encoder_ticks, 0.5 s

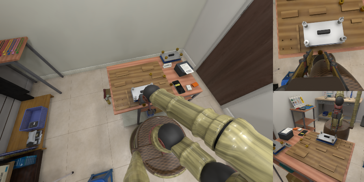R joints -20 -50 43 135 -8 37 27, 288 67 103, 27 0 -96, -1 -100 -1, 41. Torso joints 110. Camera 33 177 763, 47 -10 -88, -21 -98 0
1824,1483,2539,3581,1953,2475,2351,41,110

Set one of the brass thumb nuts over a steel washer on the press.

1835,1457,2580,3628,1917,2376,2350,41,106
